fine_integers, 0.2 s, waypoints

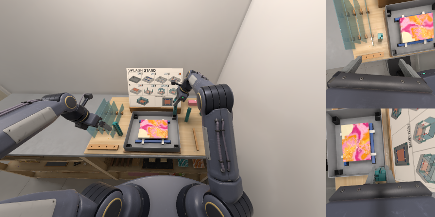R 608 -82 191, 1 40 -92, 100 -2 0, 24. L 367 328 261, 25 -7 -97, -27 -96 0, 110. Base. Head 0 47. Camera 53 1 730, 68 0 -73, 0 -100 0
60839,-8227,19134,-20109,-19805,-4209,2367,36679,32811,26084,30519,-4145,4038,10953,0,0,0,-8,8197

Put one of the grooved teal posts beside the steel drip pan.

60845,-8269,17660,-20138,-19797,-4224,0,36695,32818,26079,30520,-4144,4032,10953,-11,-1,-1,-13,8197
